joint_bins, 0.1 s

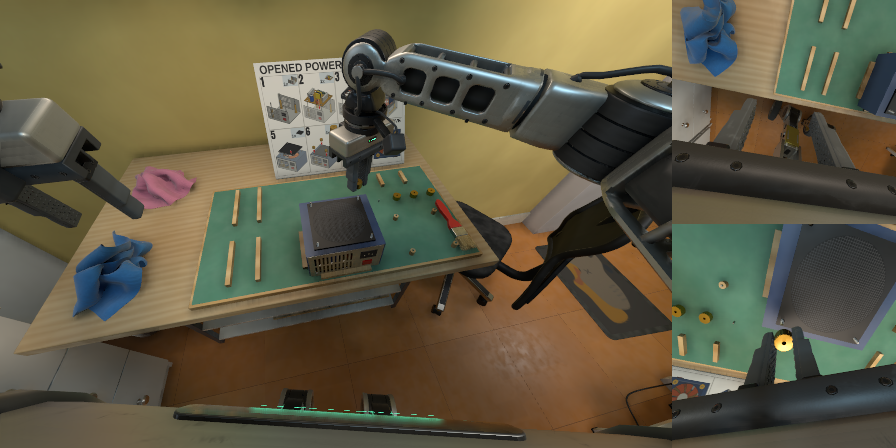R joints 88 15 -85 82 -93 94 -156, 477 -24 150, 0 0 -100, -67 74 0, 19. L joints 102 83 -70 140 107 -106 -107, 281 293 260, 16 3 -99, 23 -97 0, 61. Torso joints 451. Base. Head 3 51. Camera 116 4 458, 62 3 -78, 5 -100 0

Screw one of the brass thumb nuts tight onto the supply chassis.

128 128 128 128 128 128 126 0 128 128 128 128 128 128 128 141 128 128 128 128 128 128
